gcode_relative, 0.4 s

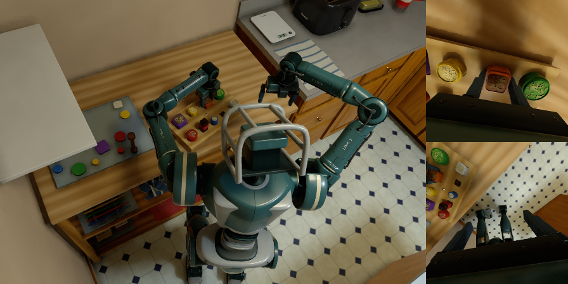R 386 -123 291, 1 0 -100, 0 -100 0, 110. L 554 129 50, 1 -1 -100, 69 -72 1, 48. Base. Camera -431 215 1299, 52 -8 -85, 0 -100 10

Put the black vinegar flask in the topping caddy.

T2 G91 G1 X0.0 Y0.0 Z7.5 A0.0 B0.0 C0.0 S61.8
